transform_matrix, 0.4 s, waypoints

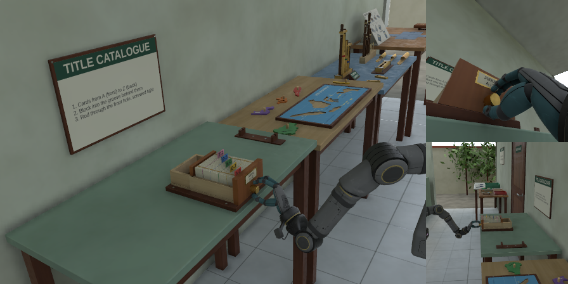R 623 202 38, 100 0 0, 0 -42 91, 30, tips 13 18 104, 20 60 105, 6 61 105. Base. Camera 71 1154 677, 55 -74 -39, -82 -57 -7
matrix: 0.001 0.004 1.000 0.623 0.909 -0.416 0.001 0.202 0.416 0.909 -0.004 0.038; gripper: 0.030; thumb: 0.013 0.018 0.104; index: 0.020 0.060 0.105; middle: 0.006 0.061 0.105
base: 0.000 0.000 0.000

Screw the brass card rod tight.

matrix: 0.008 0.001 1.000 0.622 0.798 0.602 -0.007 0.201 -0.602 0.798 0.004 0.038
